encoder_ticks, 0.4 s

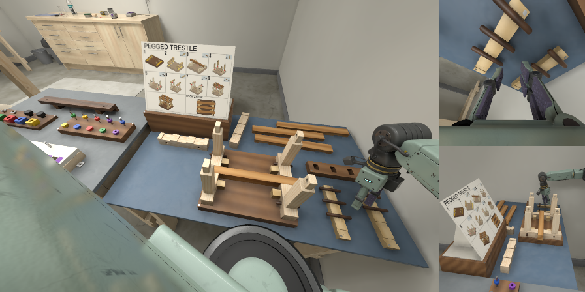R joints 78 105 -93 107 -85 98 -32, 625 -266 89, -17 -26 -95, 85 -52 0, 34. Torso joints 608. Base. Head 31 49. Camera 223 41 575, 56 34 -75, 52 -85 0
2939,3246,987,3261,1077,3166,1688,34,608,0,0,2048,2405,2602

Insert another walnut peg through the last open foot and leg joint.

2988,3233,988,3284,980,3076,1324,34,608,0,0,2048,2405,2602
